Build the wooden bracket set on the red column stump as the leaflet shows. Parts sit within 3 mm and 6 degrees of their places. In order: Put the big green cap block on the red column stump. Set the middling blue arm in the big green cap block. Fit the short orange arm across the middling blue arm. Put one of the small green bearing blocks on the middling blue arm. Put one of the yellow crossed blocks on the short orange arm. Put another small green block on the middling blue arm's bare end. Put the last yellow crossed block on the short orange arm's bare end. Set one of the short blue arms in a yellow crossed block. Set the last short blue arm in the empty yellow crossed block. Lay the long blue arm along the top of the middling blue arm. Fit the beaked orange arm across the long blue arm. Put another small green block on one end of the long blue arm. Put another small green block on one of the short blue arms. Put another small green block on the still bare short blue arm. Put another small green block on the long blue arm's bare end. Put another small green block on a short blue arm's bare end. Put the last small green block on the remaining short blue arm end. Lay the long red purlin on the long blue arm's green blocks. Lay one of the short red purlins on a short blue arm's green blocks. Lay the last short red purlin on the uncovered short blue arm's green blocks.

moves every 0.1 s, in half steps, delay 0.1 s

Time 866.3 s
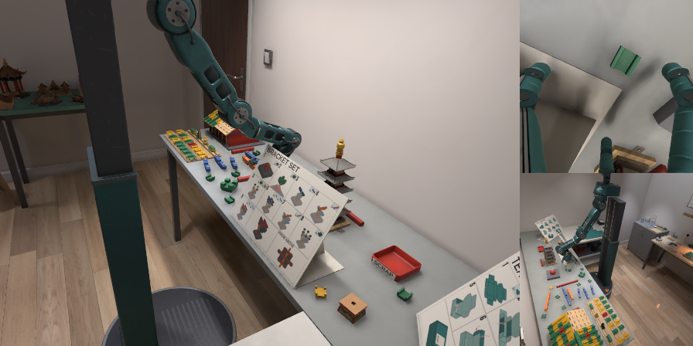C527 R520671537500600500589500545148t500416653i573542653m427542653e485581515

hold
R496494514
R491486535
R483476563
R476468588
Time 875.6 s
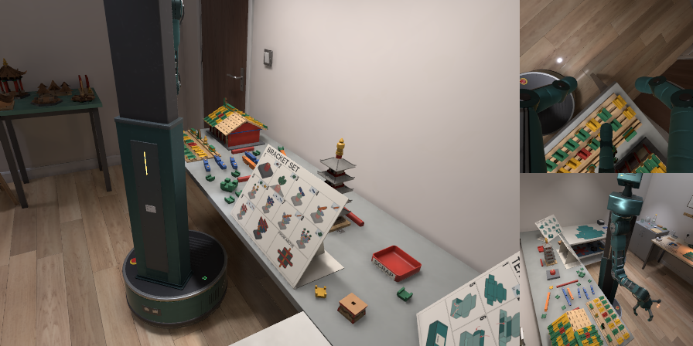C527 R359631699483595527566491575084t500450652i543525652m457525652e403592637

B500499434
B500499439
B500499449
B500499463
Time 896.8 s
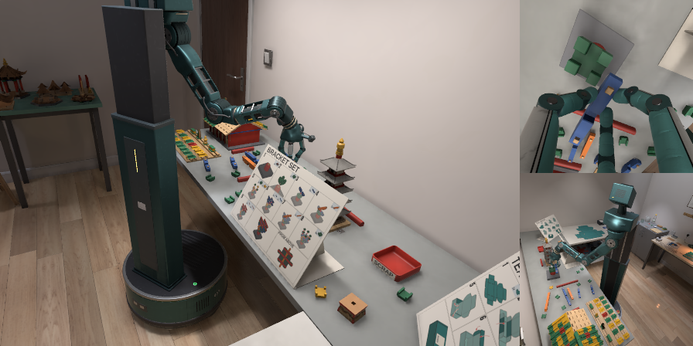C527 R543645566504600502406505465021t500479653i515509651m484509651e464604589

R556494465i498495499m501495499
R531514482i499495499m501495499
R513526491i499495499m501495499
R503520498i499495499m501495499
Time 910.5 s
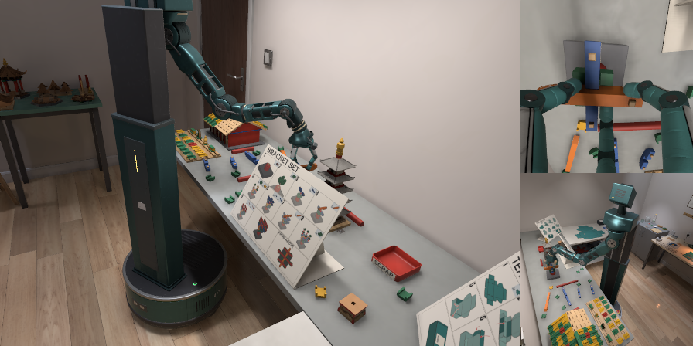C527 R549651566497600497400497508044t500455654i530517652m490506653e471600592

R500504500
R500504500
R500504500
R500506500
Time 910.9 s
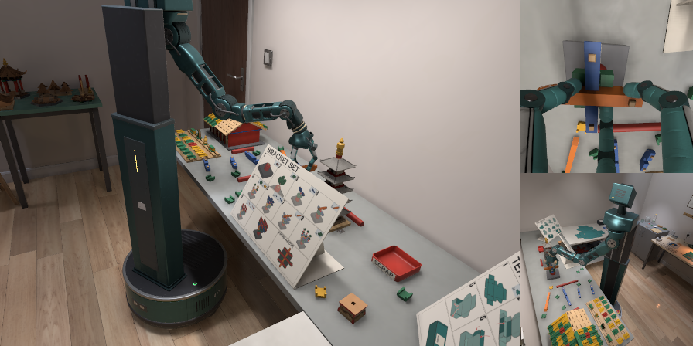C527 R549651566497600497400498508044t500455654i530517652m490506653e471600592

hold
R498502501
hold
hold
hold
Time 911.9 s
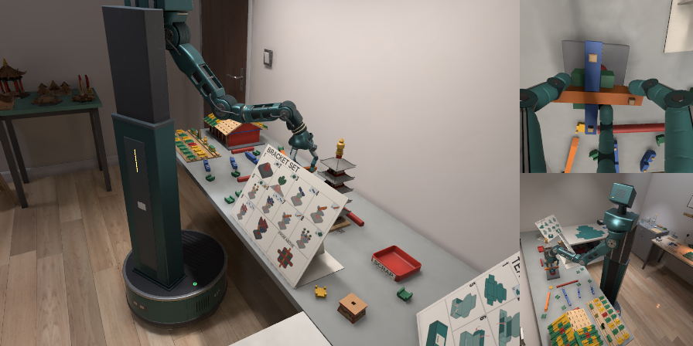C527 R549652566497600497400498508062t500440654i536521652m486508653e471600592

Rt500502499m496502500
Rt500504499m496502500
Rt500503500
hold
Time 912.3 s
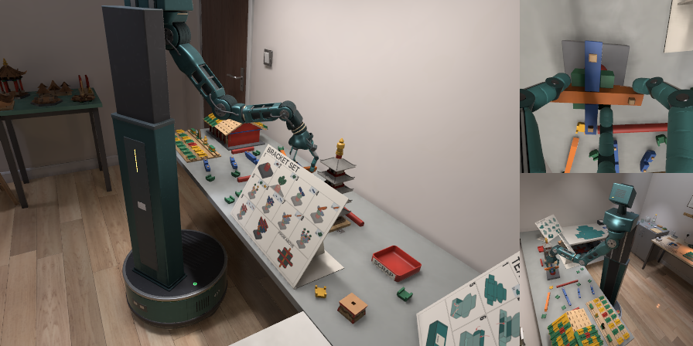C527 R549652566497600497400498508067t500441652i540523652m482510653e471600592

hold
R500490500
R500478500
R500468500
R500464500500502500500
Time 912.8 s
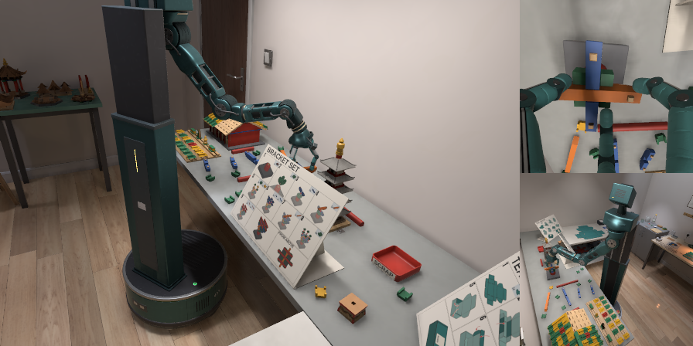C527 R549651566497600497400498508067t500442653i540523652m481511653e471600592

R500468500
R500478500
R500490500
hold
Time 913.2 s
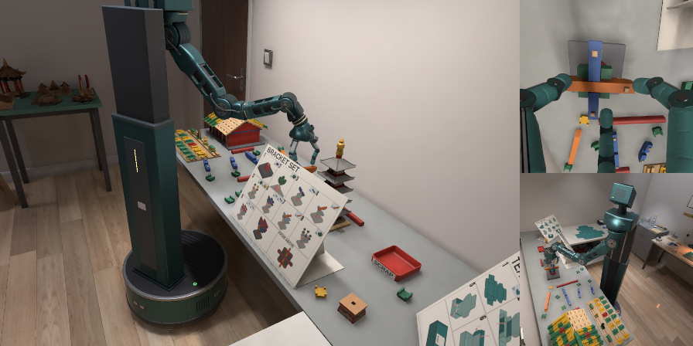C527 R549644566498600497400498509067t500442653i540523652m481511653e472599592

hold
R501500526500494500500t500506500i495497500m490506500
R503502558502488499500t500511500i490494500
R502504590502480499500t500512500i490494500
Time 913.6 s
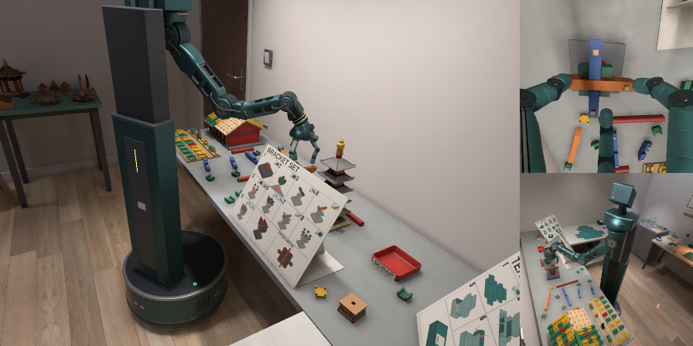C527 R549643567497600497400498509067t500442653i540523652m481511653e472600593

R499506614503476501500t500512500i496498500
R492512628503472501500t500512500i496498500m498501500
R484516628502472499500t500502500i499499500m500500499
R472526624502472499500t500505498i490494497m508496497
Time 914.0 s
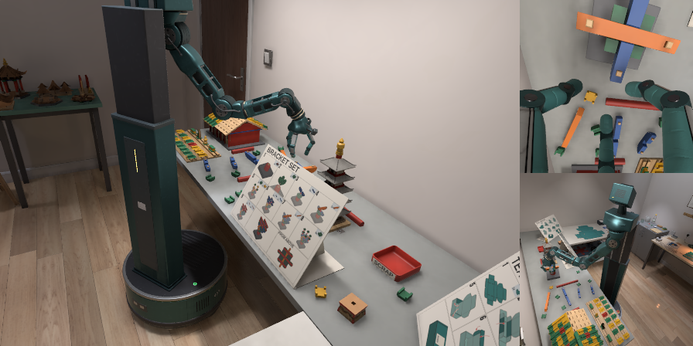C527 R548645592498600498401498490057t500459653i531518652m471517653e469604603

R459536619503474501500t500503500i499499500m499500500
R443546610503474501500t500505500
R434552599503474498500t500504501
R432556589503476498500t500505498i494497498m506497498
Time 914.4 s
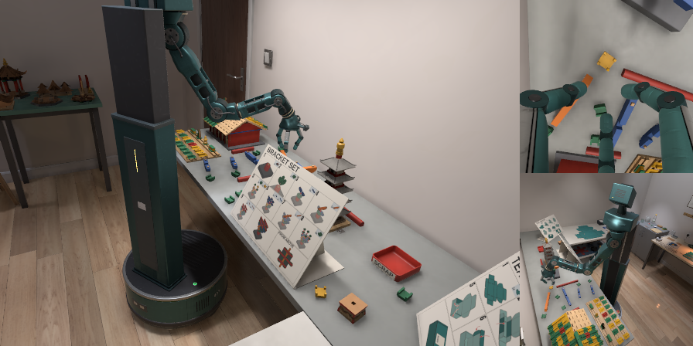C527 R540652618499600498405498469050t500463652i527516652m473516652e459611612

R436554576503478501500t500502500i501501500m499500500
R452550551503484501500
R476544525t500499501
R492528510500498500500i502501501
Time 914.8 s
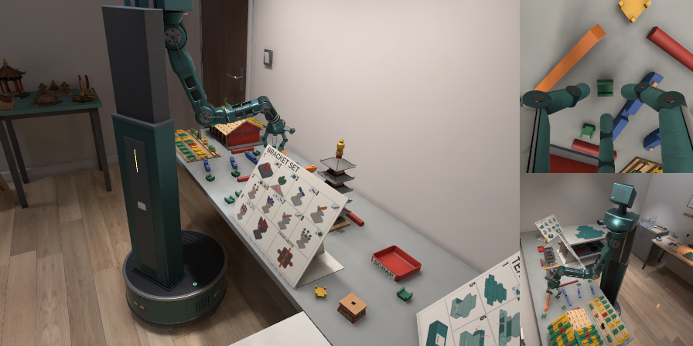C527 R526664634500600500411500455048t500467652i527516652m473516652e446616616

hold
hold
hold
R500512500
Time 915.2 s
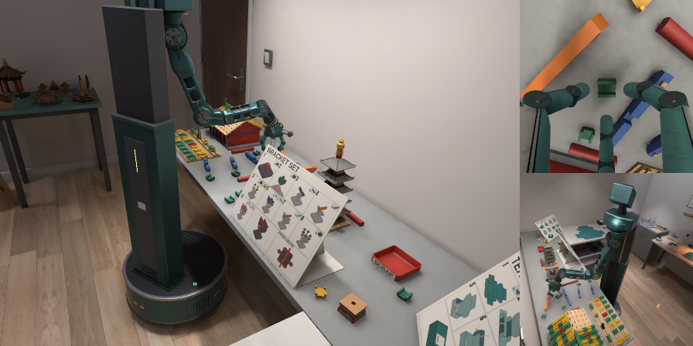C527 R525668635500600499411500454051t500466652i530517653m471517652e445617616

R500528500
R500534500
R500534500
R500532500
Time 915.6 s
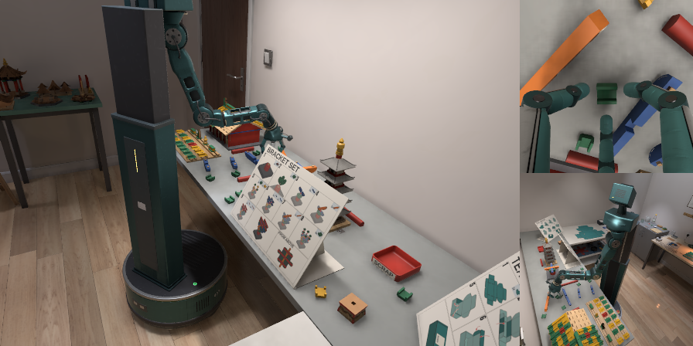C527 R525672635500600499411500454051t500466652i529517653m471517652e445617616

R497526499
R500514500
R500506500
hold
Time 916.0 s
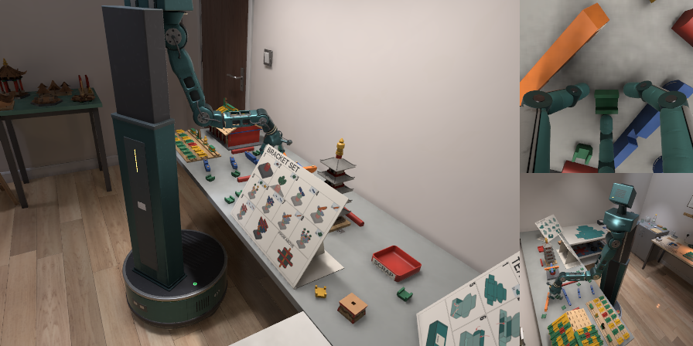C527 R525678635500600500411500454051t500466652i529517653m471517652e445617616

hold
Rt500503500i497499500m502499500
Rt500508500i493496500m507496500
Rt500512500i489494500m510494500
Rt500503500i498499500m502499500
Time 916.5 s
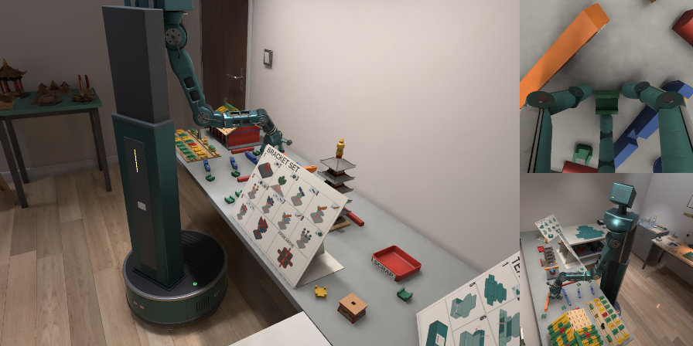C527 R525678635500600500411500454042t500471653i526515653m474515652e445617616

Rt500505499i494496498m506497498
Rt500504498i494497497
Rm505497498
hold
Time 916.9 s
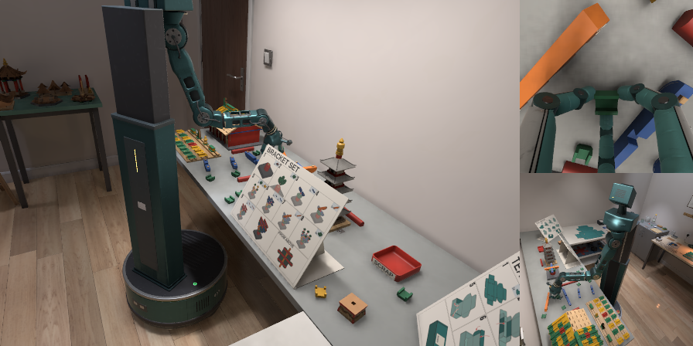C527 R525678635500600500411500454032t500475652i522513652m480512651e445617616

hold
R502480499t500503499i496498499m501500500
R504462495500498500500
R509454482500492500500
R514452464501482502500
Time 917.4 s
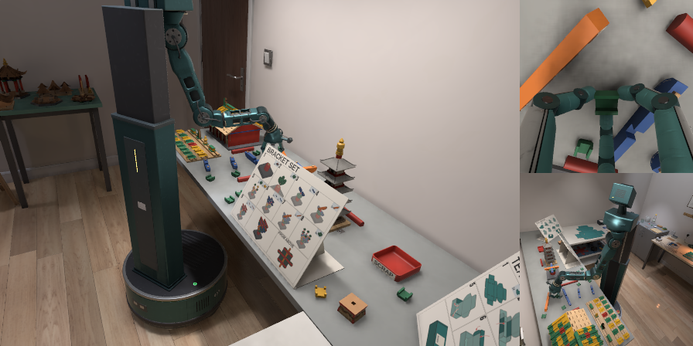C527 R526674635500600500412500453032t500476652i522513652m480511651e445617616

R526448437501470502500
R538446412500458500500
R545444398500452500500
R546442392501450502500i496497498m502499499
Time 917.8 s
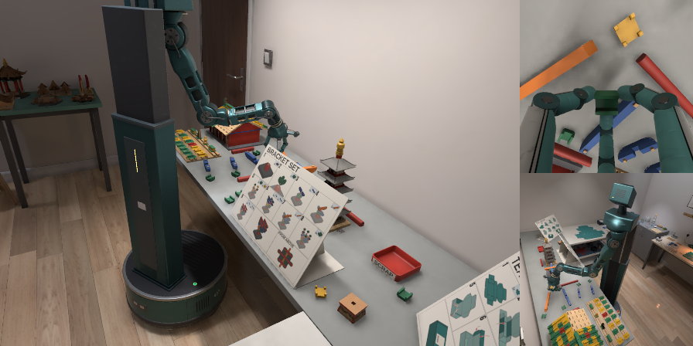C527 R531663622500600500424500435032t500476652i522513652m480511651e452614611

R546440392501448502500t500504499i495497498
R545440394500448500500i495496498m503498499
R543442399500452500500
R541448406500456500500
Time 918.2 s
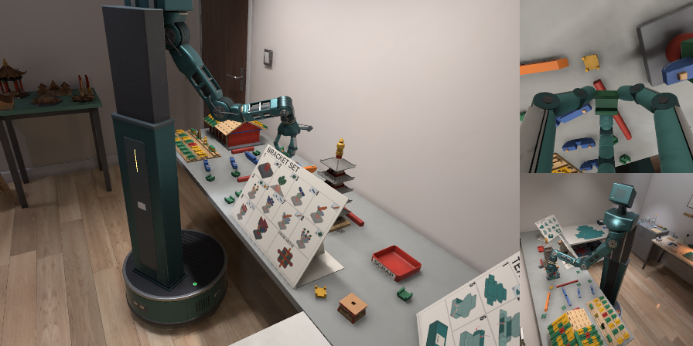C527 R541650598500600501454500411031t500476652i522513652m480511651e470603599

R533462423500464500500
R523480444500472500500
R513506470498484501500i496497499m501499500
R506522487498492501500t500503499i497497499m500499500
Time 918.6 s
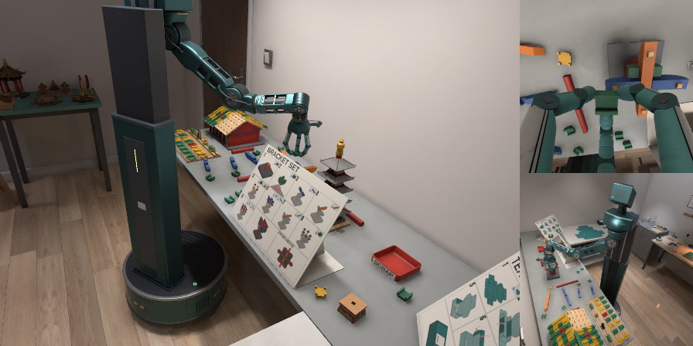C527 R548642581500600501480501402031t500476652i522513652m481511651e483586587

R501518497i497497499
R499506498i497497499
R500502500i497497499
Ri497497499
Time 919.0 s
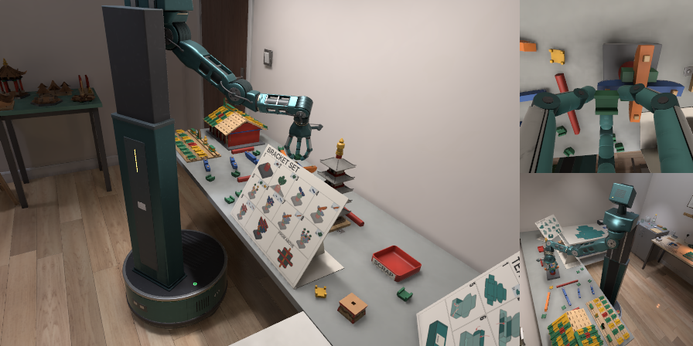C527 R549645579499600501484500401032t500476652i522513652m480511651e485582586

Ri496497499
Ri496496498
R500504500i496496498
R500508500499500498500i497497498
R500510500i497497499
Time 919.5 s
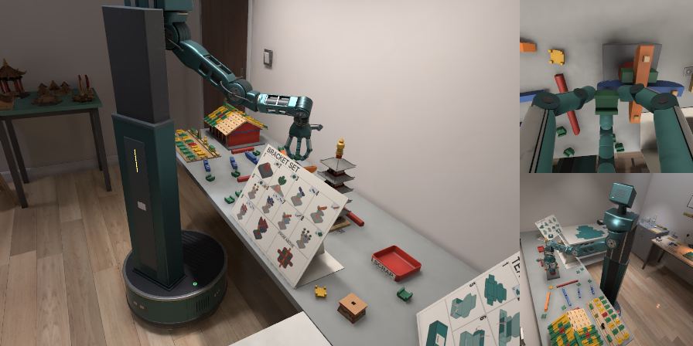C527 R549645579499600500484500401032t500476652i522513652m480511651e485582586

R498510501i497497499m501499499
R498508501i497497499
R500508500i497496499
R500508500i497496499
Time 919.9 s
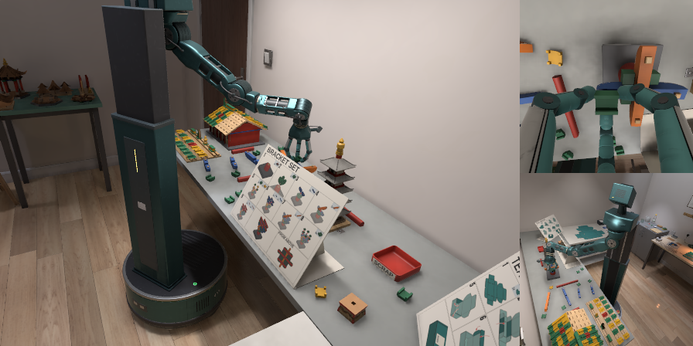C527 R549647579500600500484500401032t500476652i522513653m480511651e485583586

R500508500i497496499m501499500
R500508500i497496498
Ri497496498
Ri497496499
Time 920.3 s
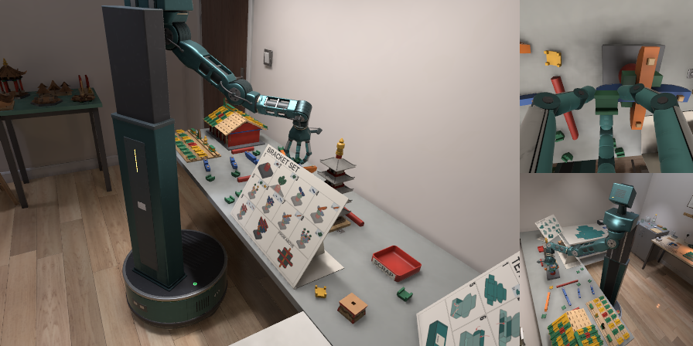C527 R549649579500600500484500401032t500476652i522513653m480511651e485582586

Ri497496499
Ri497496499
Ri497497499
Rt500501500i499499500m501500500
Rt500499500i501500500m499500500
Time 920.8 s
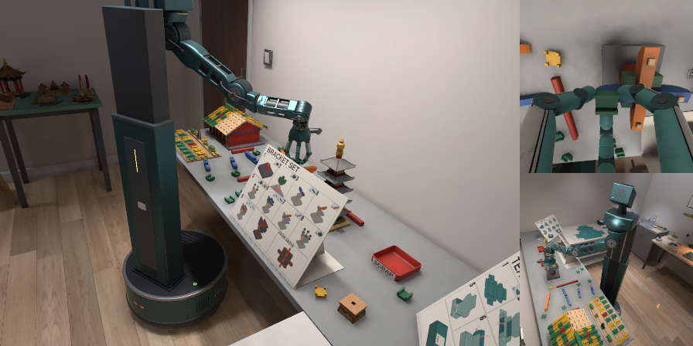C527 R549649579500600500484500401032t500476652i522513653m480511651e485582586

Ri501501500m499501500
Rt500498500i502501500m498501500
Rt500497500i502501500m497502500
Rt500494500i504502500m495503500
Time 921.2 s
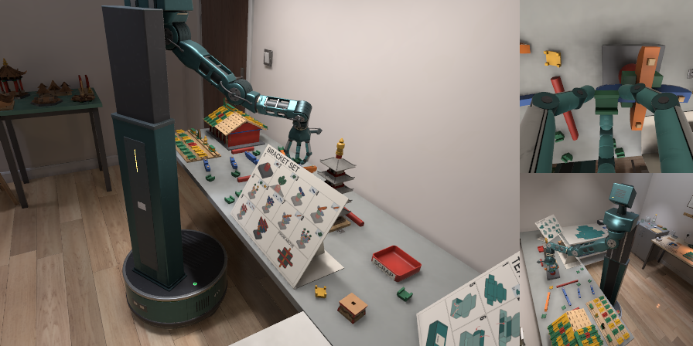C527 R549649579500600500484500401035t500474653i523514653m479512651e485582586

Rt500493500i505503500m493504501
hold
hold
hold
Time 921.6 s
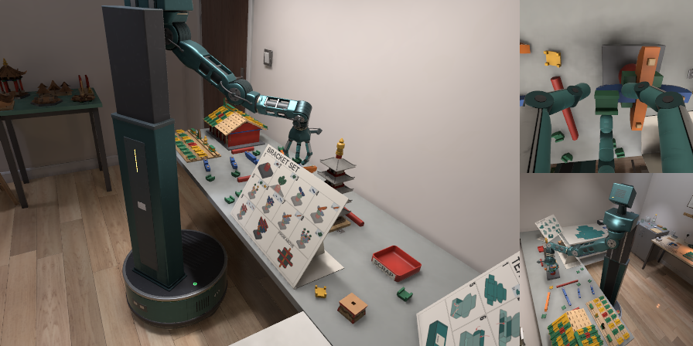C527 R549650579500600500484500401048t500467653i528516653m473516652e485582586

Rm499501500
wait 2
R498478501
R498458501500502500500
R497454507500508500500
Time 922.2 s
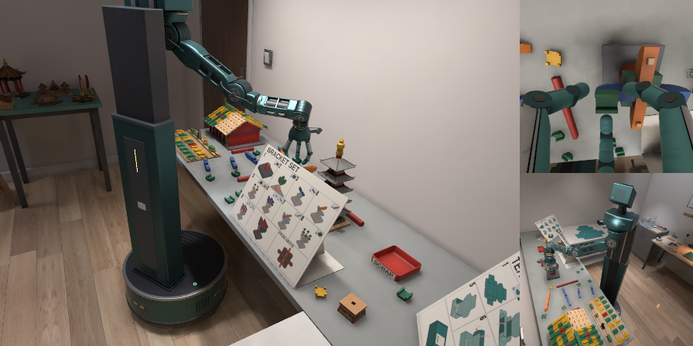C527 R549649579500600500484500401050t500466653i529517653m471517652e485583586

R497460514500516500500
R498470526500528500500
R497480535498540501500
R497492550498556501500
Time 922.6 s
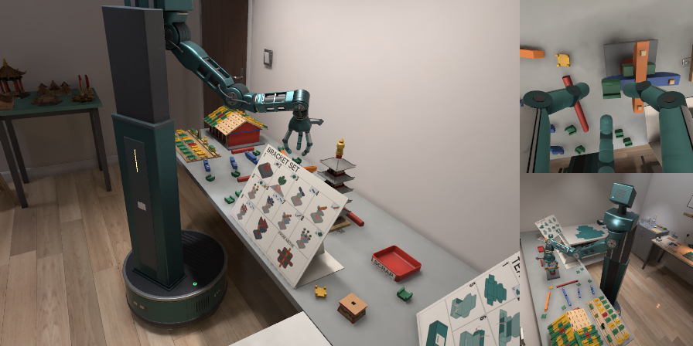C527 R549639582500600500471500404051t500466653i529517653m471517652e482588588

R495504561500570500500
R493514572502580499500
R490526576502586499500
R492550575500584500500
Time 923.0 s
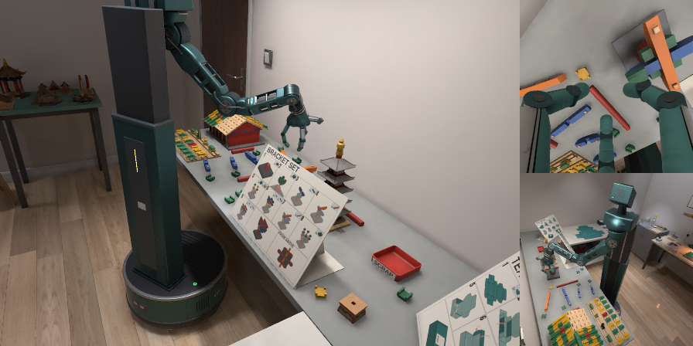C527 R548639595500600500429500430051t500466653i529517653m471517652e474600598

R494576567500576500500
R496594544500552500500
R497602521500526500500
R500584507
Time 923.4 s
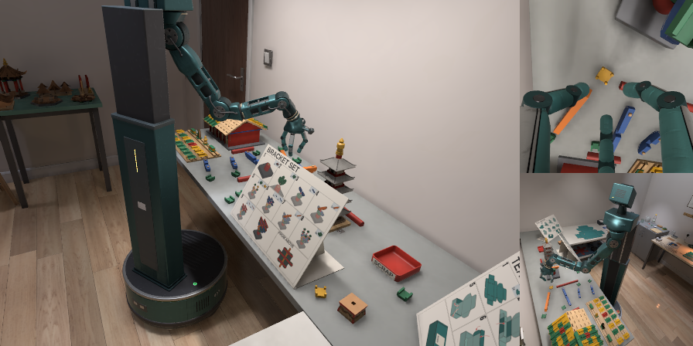C527 R546651608499600500404499473051t500466653i529517653m471517652e465608609

R498558501501502497500
R500528500
hold
R500498500500500500500
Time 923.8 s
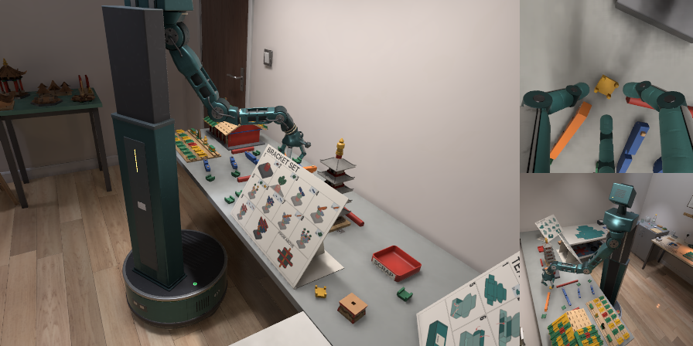C527 R546668610500600500402500480051t500466653i529517653m471517652e463609610

hold
R500502500
R500514500
R500526500
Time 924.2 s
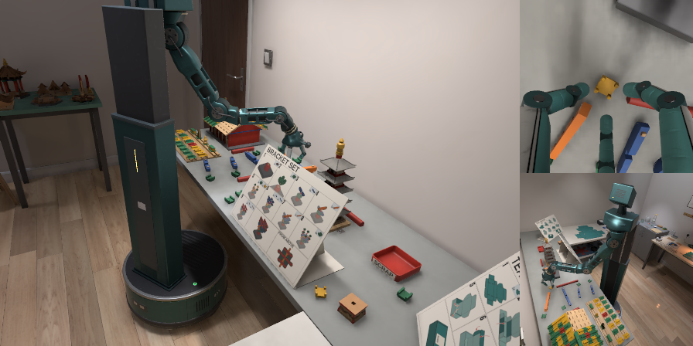C527 R546668610500600500402500481051t500466653i529517653m471517652e463609610

R500532500
R500534500
R500532500
R499526498
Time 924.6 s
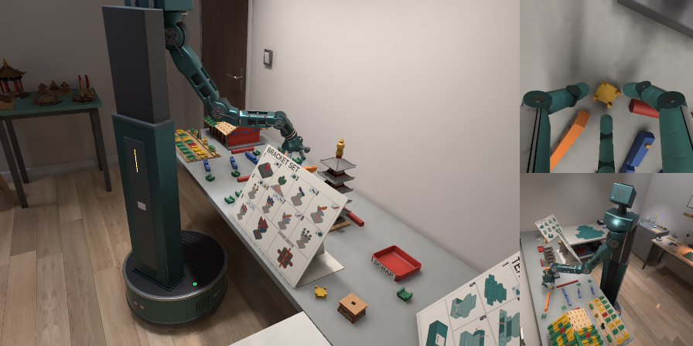C527 R546675610500600500402500481051t500466653i529517653m471517652e464608609

R499514498
hold
hold
Rt500503499i496498499m502499500
Rt500509499i492495499m507496500
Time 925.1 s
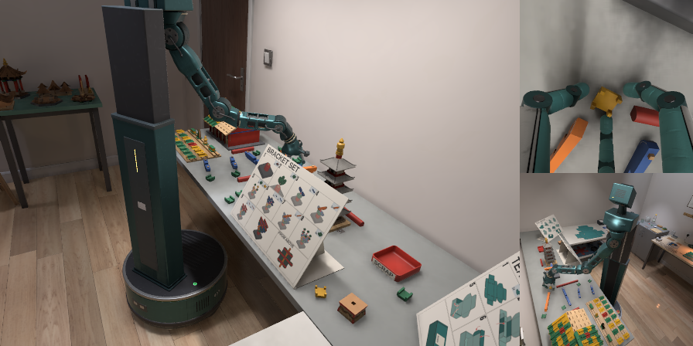C527 R546678609500600500402500481051t500466653i529517653m471517652e464608609

Rt500512500i490494500m510494500
Rt500501500i498499500m502499500
Rt500503499i494496498m506497498
hold
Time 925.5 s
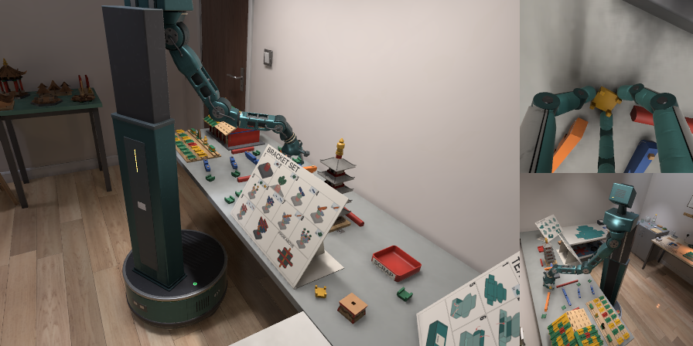C527 R546678609500600500402500481034t500475652i522513653m477513653e464608609

Rt500505499i493496498m506496498
hold
hold
hold
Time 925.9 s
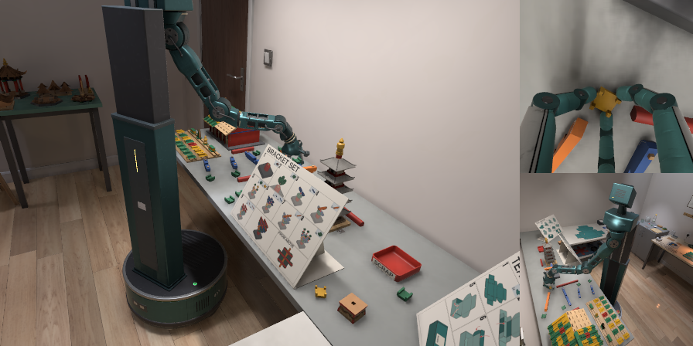C527 R546678609500600500402500481032t500477651i521512652m478513652e464608609

R501482502
R504460499
R513446494
R524438486500498500500
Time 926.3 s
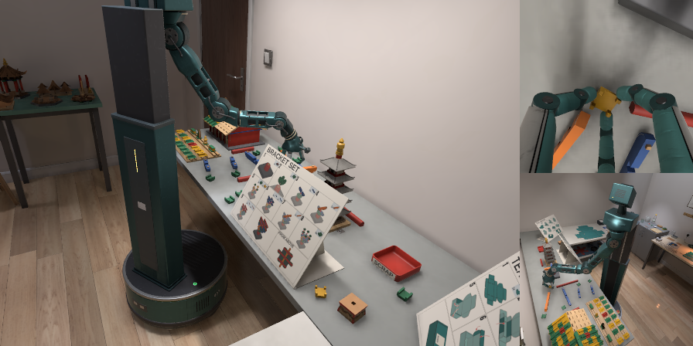C527 R547674609500600500402500480032t500477652i521512652m478513652e464608609

R544426476500494500500
R560416467500492500500
R564412460500492500500
R562414452500494500500
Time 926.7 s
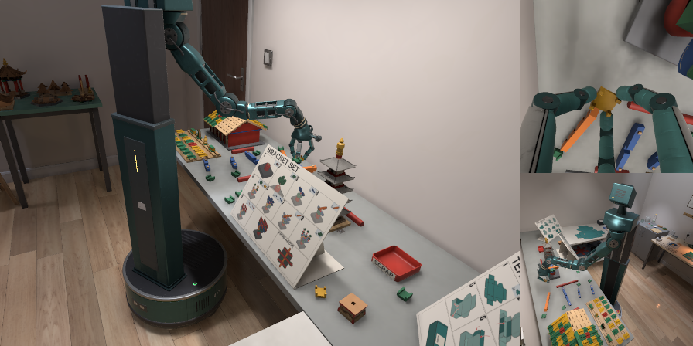C527 R557656603500600500403500476032t500477652i521512652m478513652e472602607

R551422435500492500500
R537436418499490498500
R515462404501490497500
R497486401502490499500
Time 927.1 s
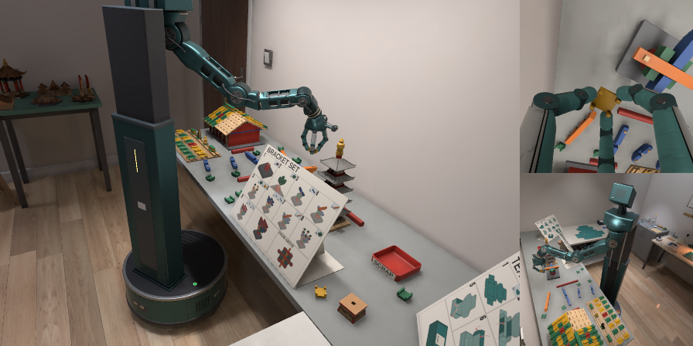C527 R567642591501600500404501471032t500477652i521512652m478513652e485588599

R489504418500492500500
R491514443499496498500i494497497
R494522470499498498500i494497497
R498528489i494498497
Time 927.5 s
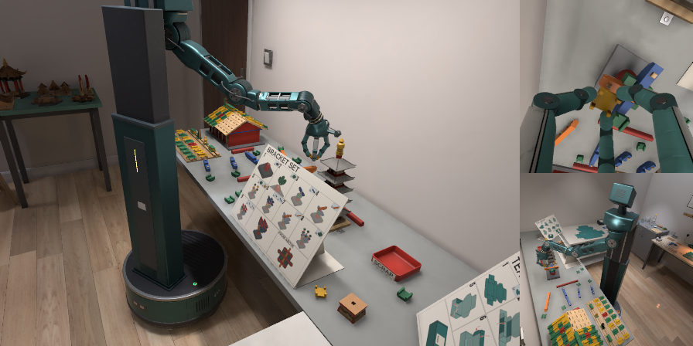C527 R565642572502600500406502465032t500477652i520512652m478513652e486583588

R501518497i494498498
R500506500i494498498
Ri494498498
Ri494498498
Ri494498498
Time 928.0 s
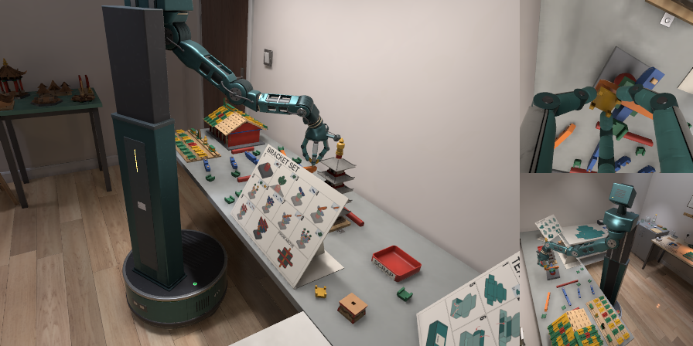C527 R565645571502600500406502465032t500477652i521512652m478513652e486583587

R500504500502500499500i494498498
R500510500i494498498m506498498
R500512500503500498500i494498498m506498498
R500508500i494498498m506498498
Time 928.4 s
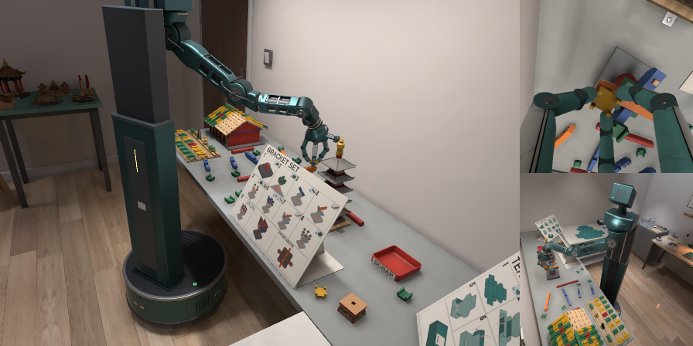C527 R565646571502600501406503465032t500477652i521512652m478513652e486583587

R499506498i494498498m506498498
R500506500i494498498m506498498
R501508502i494498498m506498498
R501508502i494498498m506498498
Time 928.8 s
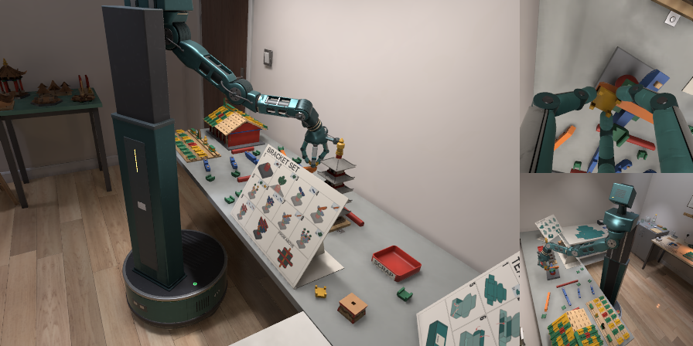C527 R565648571503600502406503465032t500477652i521512652m478513652e486582587

R500508500i494498498m506498498
Ri494498498m506498498
R498502501i494498498m506498498
Ri494498498m506498498
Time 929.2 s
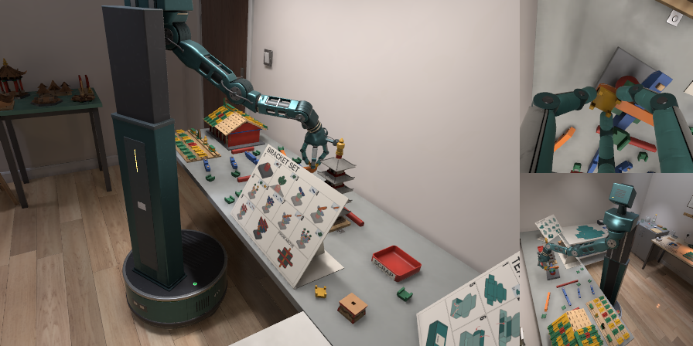C527 R565649571503600502406504465032t500477652i521512652m478513652e486582587

Ri494499498m506498498
R500500500i495499498m505498498
Rt500501500i498499500m502499500
Rt500499500i501500500m499500500
Rm499501500
Rt500498500i501501500m498501500
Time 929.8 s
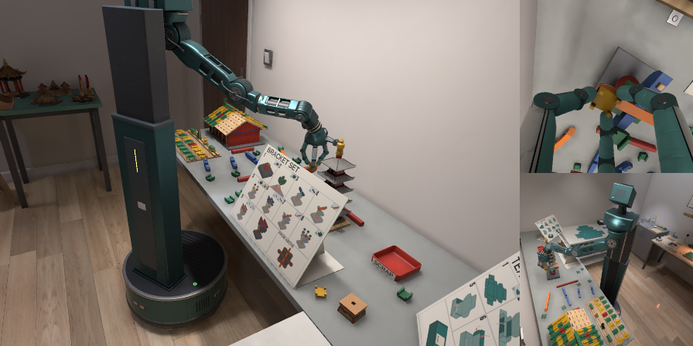C527 R565649571503600502406504465033t500477652i521512652m477513652e486582587

Rt500497500i502501500m498501500
Rt500495500i505503500m496502500
Rt500493500i507504500m495503500
Rt500494501
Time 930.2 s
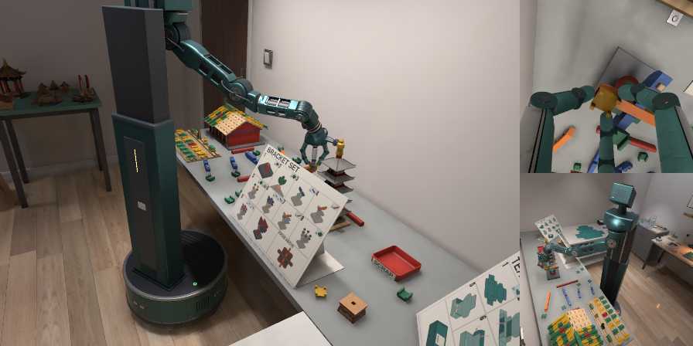C527 R565650571503600502406504465039t500473652i524514652m475515653e486582587

Rt500496501
hold
Rt500499500
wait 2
R500478500
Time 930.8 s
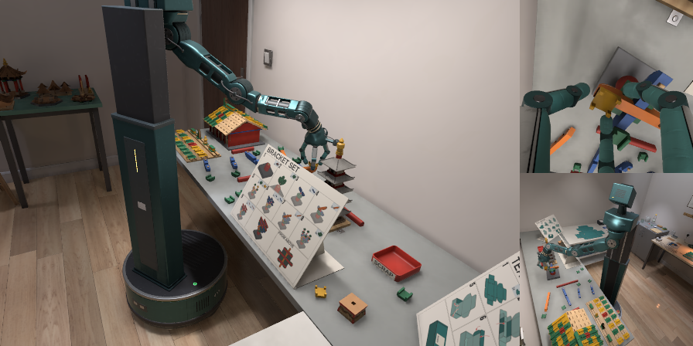C527 R565650571503600502406504465051t500467653i529517652m471517653e486582587

R497458499
R493454500
R483458504501498502500
R464460504
